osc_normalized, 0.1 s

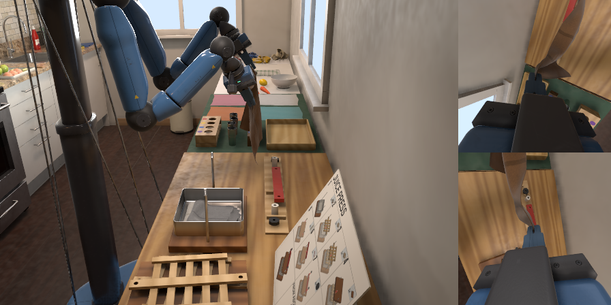R 483 -106 318, 45 28 -85, 89 -23 39, 2. L 529 113 388, 50 -29 -82, -84 8 -54, 2. Base. Camera 232 -1426 709, 12 91 -40, 99 -14 -3

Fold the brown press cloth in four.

[0.006, -0.008, -0.003, -0.089, 0.005, -0.025, 1.00, 0.001, 0.013, -0.069, 0.060, 0.034, 0.012, 1.00, 0.000, 0.000, 0.000]
